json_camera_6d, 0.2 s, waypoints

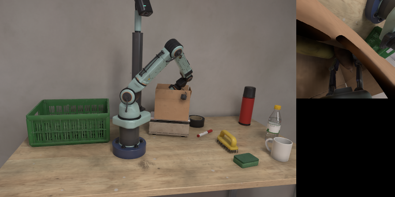R 92 20 1236, -60 70 40, -62 -8 -78, 38. Camera 543, 3 -96 -27
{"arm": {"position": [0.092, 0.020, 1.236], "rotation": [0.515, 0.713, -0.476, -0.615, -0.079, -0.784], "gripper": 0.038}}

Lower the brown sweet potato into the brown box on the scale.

{"arm": {"position": [0.093, 0.020, 1.236], "rotation": [0.515, 0.713, -0.476, -0.616, -0.079, -0.784], "gripper": 0.053}}
